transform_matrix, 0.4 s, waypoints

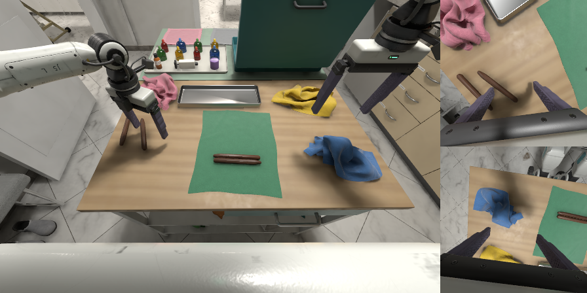R 490 -338 995, 0 0 -100, 0 100 0, 128. L 520 244 873, 0 0 -100, -41 -91 0, 109. Base. Head 0 55. Camera 142 0 1308, 57 0 -82, 0 -100 0
right matrix: -1.000 0.001 0.000 0.490 0.001 1.000 0.000 -0.338 0.000 0.000 -1.000 0.995; gripper: 0.128
left matrix: 0.912 -0.410 0.001 0.520 -0.410 -0.912 0.000 0.244 0.001 0.000 -1.000 0.873; gripper: 0.109
base: 0.000 0.000 0.000
head: -0.001 0.962

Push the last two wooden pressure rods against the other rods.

right matrix: -1.000 0.001 0.000 0.491 0.001 1.000 0.000 -0.337 0.000 0.000 -1.000 0.996
left matrix: 0.980 -0.196 -0.004 0.547 -0.197 -0.980 -0.003 0.318 -0.003 0.003 -1.000 0.869; gripper: 0.128
